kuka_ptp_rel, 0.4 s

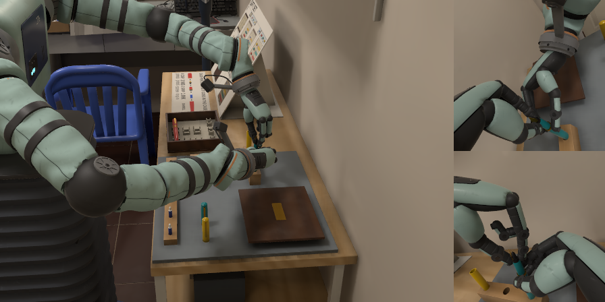R joints 50 49 -63 88 94 -8 51, 555 -69 89, -2 91 -41, 100 -1 -6, 8, tips 12 26 105, 20 46 105, 6 48 105. L joints 76 23 -65 72 84 -62 25, 556 -67 119, 2 1 -100, -57 82 0, 0, tips 11 -30 104, 14 -46 105, 6 -37 56. Torso joints 286. Base. Camera 391 -1082 661, 8 87 -48, 100 -9 0

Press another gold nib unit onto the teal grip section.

R: PTP_REL {A1 -0.36, A2 0.55, A3 0.61, A4 0.48, A5 0.99, A6 -0.48, A7 -0.82}
R: GRIP(19.3)
R: SET_thumb({thumb_x 0.5, thumb_y -6.6, thumb_z 0.3})
R: SET_index({index_x 0.4, index_y 8.0, index_z 0.1})
R: SET_middle({middle_x 0.0, middle_y 7.8, middle_z 0.2})
L: PTP_REL {A1 0.52, A2 0.38, A3 0.24, A4 0.69, A5 0.48, A6 -0.75, A7 0.67}
L: GRIP(7.5)
L: SET_thumb({thumb_x -1.0, thumb_y 7.1, thumb_z 0.0})
L: SET_index({index_x -1.1, index_y -7.9, index_z -0.6})
L: SET_middle({middle_x 0.0, middle_y 0.0, middle_z 1.2})
